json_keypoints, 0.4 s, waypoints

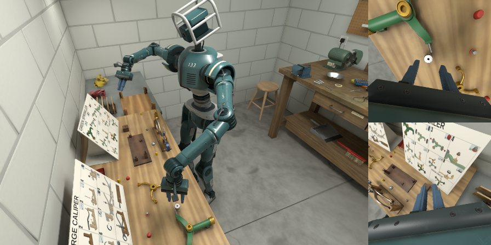R 421 -342 277, 60 35 -72, 49 -87 -1, 13. L 540 466 80, 0 0 -100, 69 -72 0, 48. Base. Camera 822 936 896, -48 -66 -58, -80 60 -2
{"right": {"points": [348.6, -383.9, 363.3, 412.5, -327.7, 277.1, 428.9, -356.5, 276.8]}, "left": {"points": [539.9, 466.5, 200.3, 563.2, 442.0, 80.3, 516.3, 490.9, 80.3]}, "base": [0.0, 0.0, 0.000]}

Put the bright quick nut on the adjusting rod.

{"right": {"points": [348.7, -383.7, 363.3, 412.6, -327.5, 277.1, 428.9, -356.4, 276.8]}, "left": {"points": [537.1, 468.6, 146.0, 558.5, 446.1, 26.2, 516.7, 489.6, 25.8]}, "base": [-0.1, 0.2, 0.000]}
